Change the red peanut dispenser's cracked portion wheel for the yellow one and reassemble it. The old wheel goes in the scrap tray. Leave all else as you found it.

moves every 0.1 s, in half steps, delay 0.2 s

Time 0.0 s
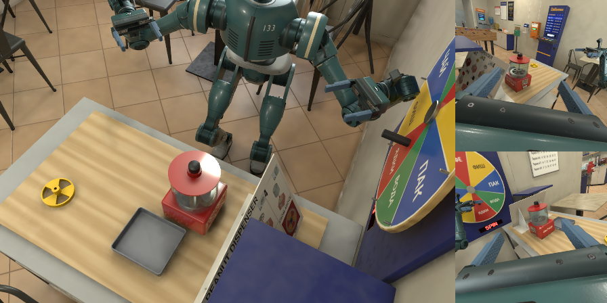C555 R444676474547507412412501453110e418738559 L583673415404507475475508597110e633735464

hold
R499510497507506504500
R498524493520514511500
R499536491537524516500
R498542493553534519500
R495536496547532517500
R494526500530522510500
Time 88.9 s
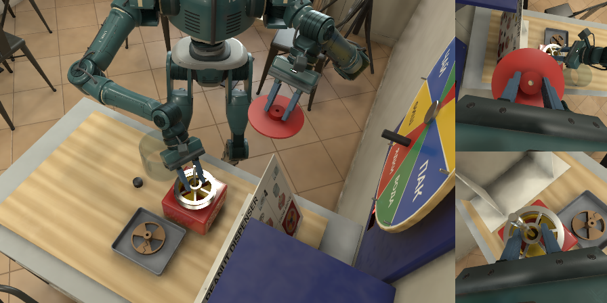C555 R490717372536578449419500442037e407683440 L537661392468583454418500557039e600666451

R498506499
R500510500
R500510500
R500508500
hold
hold
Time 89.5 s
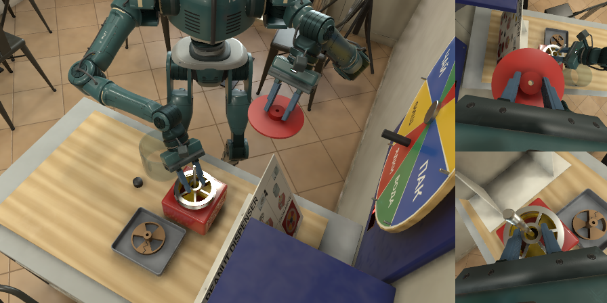C555 R490719372536578449419500442037e407684441 L537661392468583454418500557039e600666451

hold
R499506502
R499512502
R500516500
R500514500
R500510500
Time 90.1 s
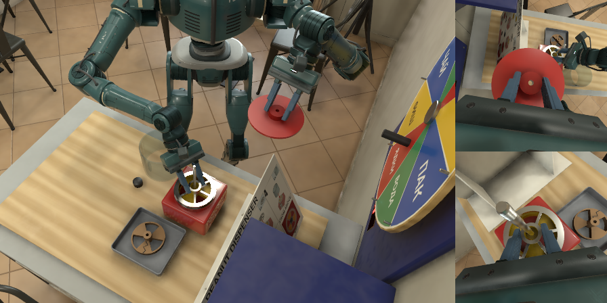C555 R490721372536578449419500442037e407685441 L537661392468583454418500557039e600666451

hold
hold
hold
R500502500
R500500500500500500514
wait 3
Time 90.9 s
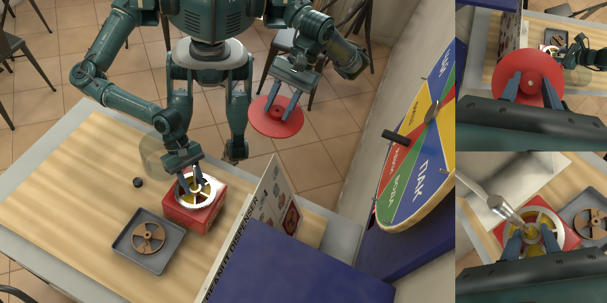C555 R490722372536578448419499442038e407686441 L537661392468583454418500557039e600666451

R499496502
R494478511
R488458517500500500479
R480452523
R473458525
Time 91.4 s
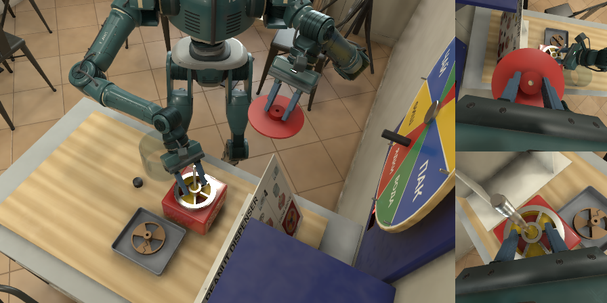C555 R489721373536578448419500442051e406685442 L537661392468583454418500557039e600666451

R453464533502502501500
R433470544504502501500
R417484555506502502500
R409496559505504504500
R407512558505504504500
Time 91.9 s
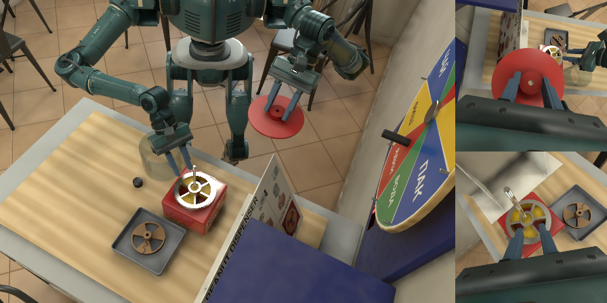C555 R479710381535578449418500443030e396680446 L537661392468583454418500557039e600666451

R408528556505504504500
R415540554e434480580
R426546547504504501500e444478574
R447542533
R468536521
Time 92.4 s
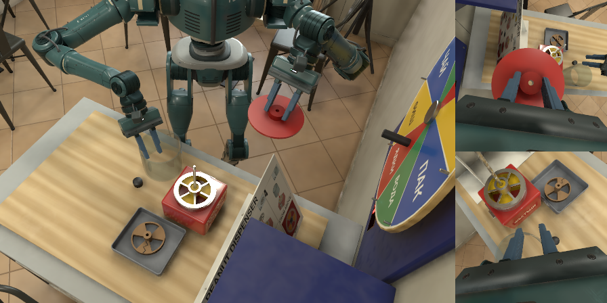C555 R456714396532581450416499445030e376676465 L537661392468583454418500557039e600666451

R486522510501500503500
hold
hold
hold
R498520499
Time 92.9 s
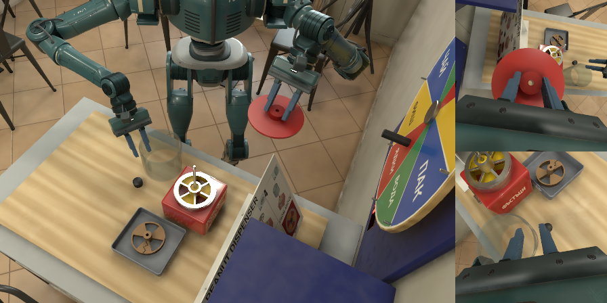C555 R448722401530582451415499447030e371674473 L537661392468583454418500557039e600666451

R498542499
R500552500
R499546502
R499536502
R500528500
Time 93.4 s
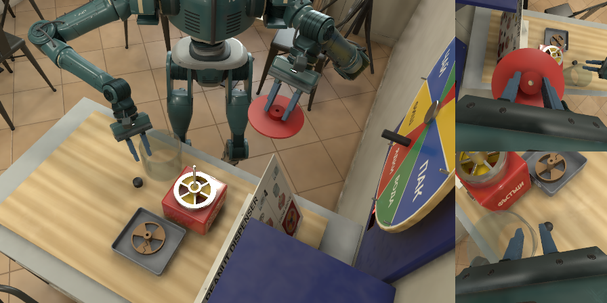C555 R448728401530582451415499447030e372677473 L537661392468583454418500557039e600666451

R500516500
hold
hold
R500498500500500500470
hold
